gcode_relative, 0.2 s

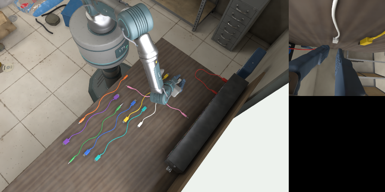R 571 -35 47, 10 85 -52, -97 21 16, 23. Base. Camera 658 -609 1067, -18 34 -92, 87 50 1

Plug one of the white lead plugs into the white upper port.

G91 G1 X0.3 Y1.5 Z-18.0 A-0.2 B-0.3 C0.6 S22.9
